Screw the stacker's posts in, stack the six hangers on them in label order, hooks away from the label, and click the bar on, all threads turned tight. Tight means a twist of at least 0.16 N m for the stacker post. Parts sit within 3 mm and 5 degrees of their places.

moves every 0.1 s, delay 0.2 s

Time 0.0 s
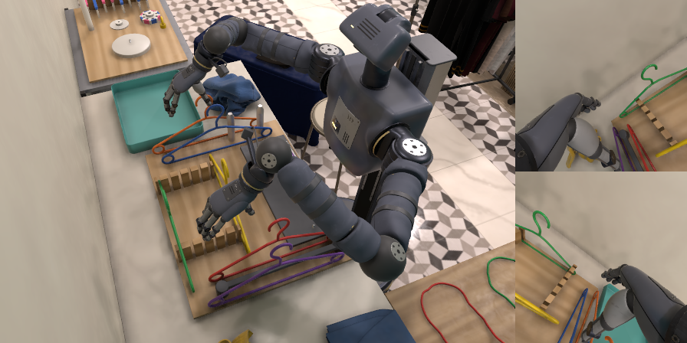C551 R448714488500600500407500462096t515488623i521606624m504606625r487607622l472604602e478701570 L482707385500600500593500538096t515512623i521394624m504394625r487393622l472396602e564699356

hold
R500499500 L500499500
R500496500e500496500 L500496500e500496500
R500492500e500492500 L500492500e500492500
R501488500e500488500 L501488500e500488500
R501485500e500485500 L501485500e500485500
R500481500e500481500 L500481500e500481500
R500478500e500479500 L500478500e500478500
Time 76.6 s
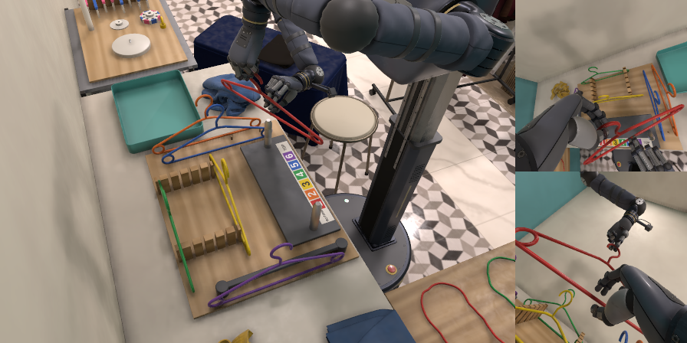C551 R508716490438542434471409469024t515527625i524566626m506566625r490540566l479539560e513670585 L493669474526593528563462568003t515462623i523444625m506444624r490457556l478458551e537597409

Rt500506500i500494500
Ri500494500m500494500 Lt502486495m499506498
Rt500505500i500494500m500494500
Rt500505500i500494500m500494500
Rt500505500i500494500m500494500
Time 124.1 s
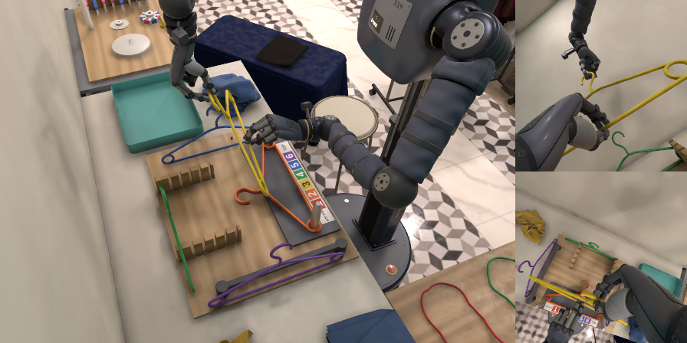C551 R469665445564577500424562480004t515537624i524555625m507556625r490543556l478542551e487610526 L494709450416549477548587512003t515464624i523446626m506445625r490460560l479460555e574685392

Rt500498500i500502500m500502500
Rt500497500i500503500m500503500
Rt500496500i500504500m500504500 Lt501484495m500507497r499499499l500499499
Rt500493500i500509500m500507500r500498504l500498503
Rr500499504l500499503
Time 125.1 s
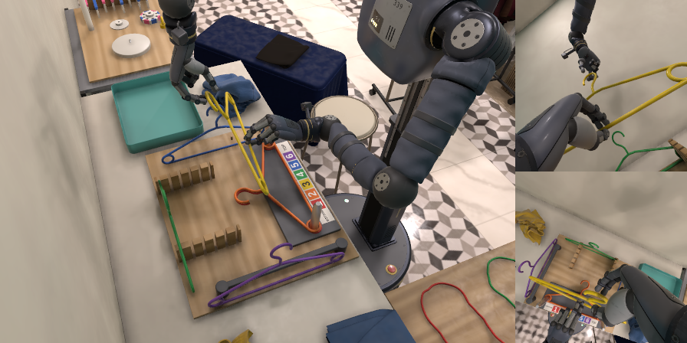C551 R469665445564577500425563480023t514528624i524566625m507566625r490541562l478540555e487610526 L494709450416549477548587512003t514464624i523447626m506446625r490458556l478459551e574685392

R495494500r500500502
R490487500r500500502l500500502 L501500501500500499500
R484480500r500499501 L505502503501500497500i499508497
R481477500r500499501 L511505505503499493500
R483479501l501499501 L518508507504498489500
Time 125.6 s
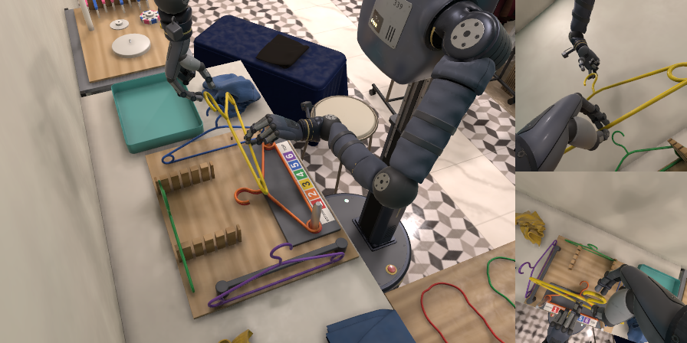C551 R466661445564577500425563480024t514527624i524566625m507567625r490541566l478540559e487610525 L494710451417550477549587512003t514464624i523447626m506446625r490457556l478459551e574685392

R489485500 L523510509505498486500
R495492500 L526511510506498484500e508507503
L527512511507497482500e507507504
L527512511506497482500e508508507
R499500501 L527513511506497482500e509509508
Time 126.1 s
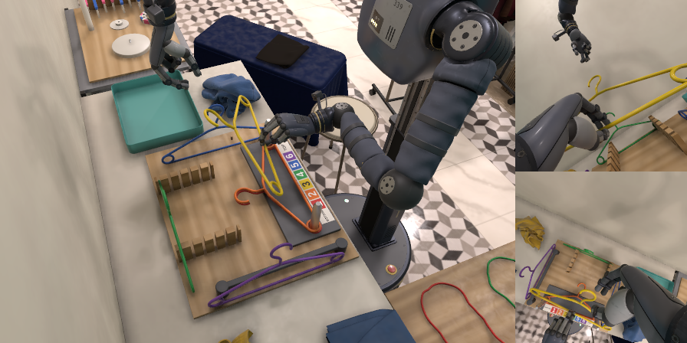C551 R460653445564577500425563480024t514527624i524566625m507567625r490540566l479539560e489607520 L505715455431570480567571521003t514464624i524447626m506445626r490457556l478459551e578688393

L527513511506497483500e508509508
L527514511507498483500e508509508
L526518511507498483500e510509509
L525522510506498484500e510509509
L520522508504498488500e509507507
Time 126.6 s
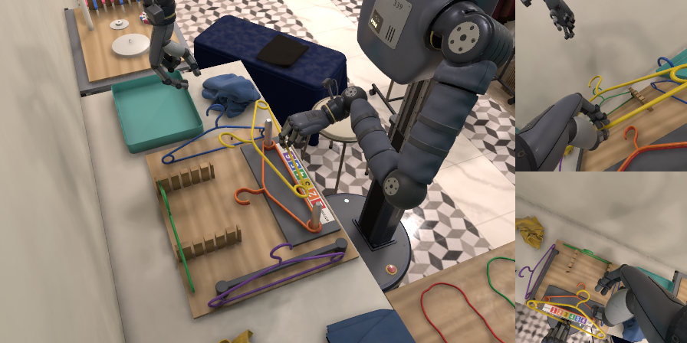C551 R460653446564577500425563480024t514527624i524566625m507567625r490540566l479539560e489607520 L521724461458590488584543532003t514464624i524447626m506445626r490457556l478459551e583692397

L513518505502499492500
L506510503
hold
hold
Lm500509495
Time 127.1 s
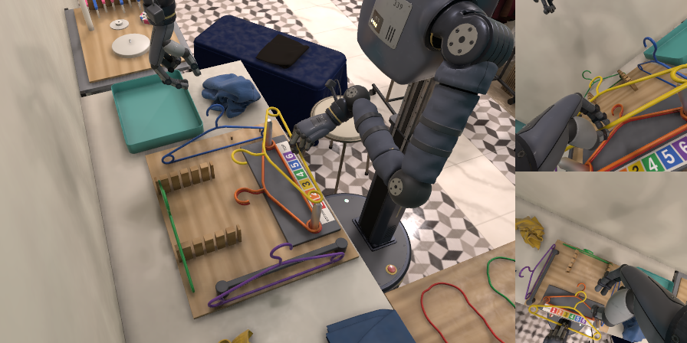C551 R460653446564577500425563480024t514527624i524566625m507567625r490540566l479539560e489607520 L529733465474596492589527536003t514464624i524447626m506445626r490457556l478459551e587696400

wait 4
L500499500
hold
hold
hold
L500503500501497500500
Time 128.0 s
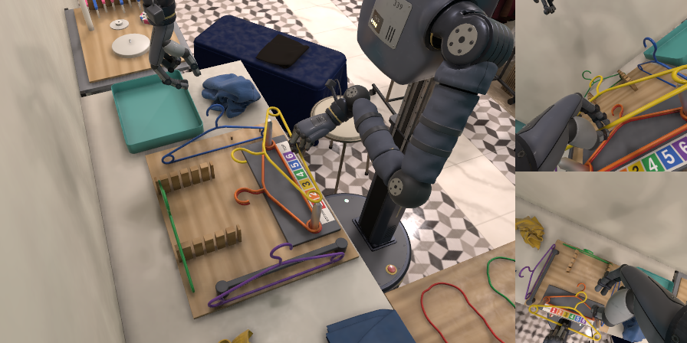C551 R460653446564577500425563480024t514527624i524566625m507567625r490540566l479539560e489607520 L529732465474596492589528536003t514464624i525447626m507445625r490457556l478459551e587696400

L499506500502494499500
L499507501502494499500
L500507501501495499500
L500509500501497497500t503484494m498509495
L499511499502499495500
L499514499
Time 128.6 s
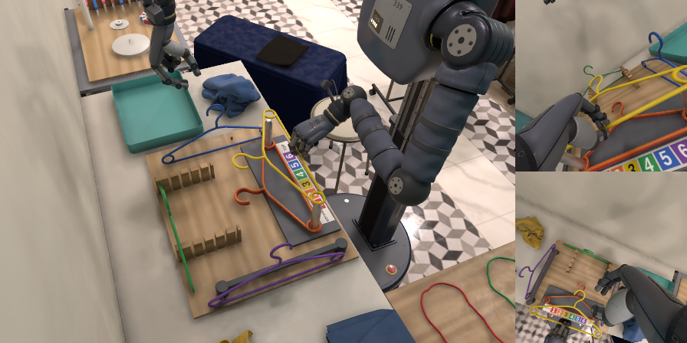C551 R460653446564577500425563480024t514527624i524566625m507567625r490540566l479539560e489607520 L528735465476597492586525543003t514464624i525447626m507445625r490457556l478459551e588697403

L500516499501500499500
L501518500e501500500
L501522500
L499530500501500498500
L499537500502500495500
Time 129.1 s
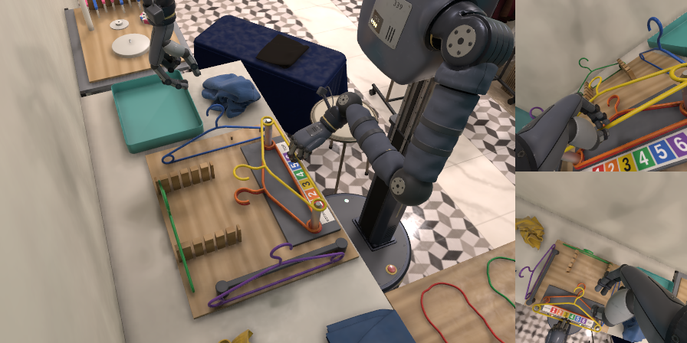C551 R460653445564577500425563480024t514527624i524566625m507567625r490540566l479539560e489607520 L528742465480598494587520545003t515464624i525446626m506445625r490457556l478459551e589698403

L499536500502500495500e500502505
L499531500502500496500e498501505
L499526500501500496500
L500521500501500497500t503488496i498506498m500507496
L500512500501500498500t501496499i499502499m500503499
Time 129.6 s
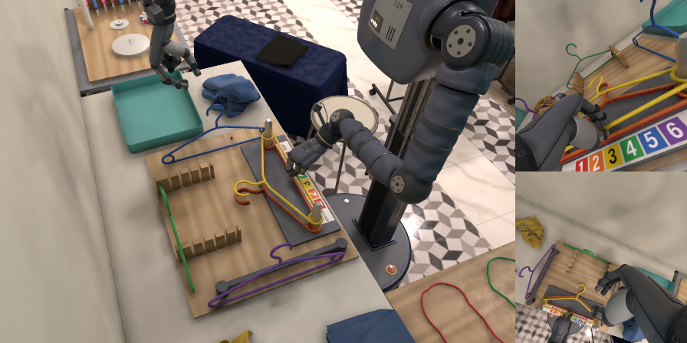C551 R460653446564577500425563480024t514527624i524566625m507567625r490540566l479539560e489607520 L528760465487599497588514545003t515463624i525446626m506445625r490457556l478459551e590699405

Lt500501500i500499500m500499500
Lt500502500i500498500m499498500
Lt500503500i500497500m500497500
Lt500504500i500496500m500496500
Lt500506500i500491500m500493500r500500503l500501501
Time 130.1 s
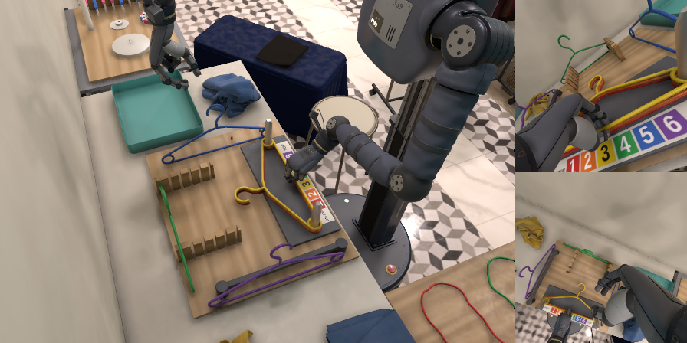C551 R460653446564577500425563480024t514527624i524566625m507567625r490540566l479539560e489607520 L528766465490599498589510545007t514466624i525445626m506443626r490457556l478459551e590700407

Lt500503500r500501504l500502505
Lr500502507l500501504
Lr500501504
Li499500499r500499503l501500502
Lr500500502
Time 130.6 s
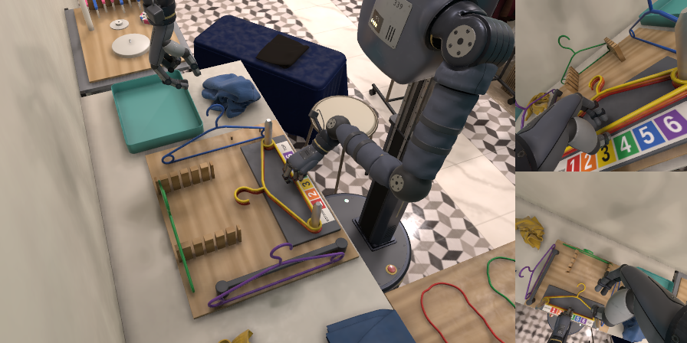C551 R460653446564577500425563480024t514527624i524566625m507567625r490540566l479539560e489607520 L528766465490599498589510545020t514471624i524436626m506436626r490458559l478460554e590700407

Lr500500502l500500502
Ll500500502
L501498500t501501500i500499500m500501499r500501502l500501503
L501490500t501496499i500501500m500503499r500501501l501501501
L500479500t500499500m501500500r500501501l501500501
L498468499t500495499m500502499e495495491
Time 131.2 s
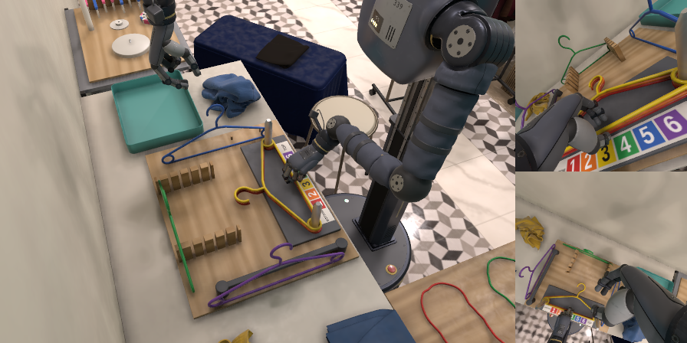C551 R460653446564577500425563480024t514527624i524566625m507567625r490540566l479539560e489607520 L528766465490599498589510545020t515471624i523435625m506436625r490459565l478461559e590700407

L496463497t501490497i500504499m500505498r500500497l500500498e492494490
L485465492t500502501i500500501m500499501r500500501l500500501e488492489
L473469486500501500500m500497501r500500501l500500501e484489488
L462475480i500498501e481486487
L456480476500501500500e479484487
